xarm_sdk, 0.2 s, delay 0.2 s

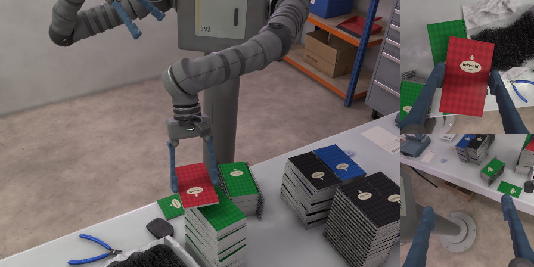R 306 -192 448, 15 72 -68, 96 -26 -6, 124. L 759 50 250, 31 16 -94, 43 -90 -2, 83. Camera 1462 204 934, -79 -16 -60, -20 98 1
right.set_servo_cartesian([306.2, -191.5, 447.8, -175.3, -47.2, 71.6])
right.set_gripper_position(850)
left.set_servo_cartesian([758.7, 50.5, 249.7, -179.0, -20.5, 25.2])
left.set_gripper_position(572)

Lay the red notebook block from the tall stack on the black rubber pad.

right.set_servo_cartesian([306.1, -191.7, 447.8, -175.3, -47.1, 71.6])
left.set_servo_cartesian([736.7, -9.2, 248.6, -177.9, -20.0, 5.0])
left.set_gripper_position(452)
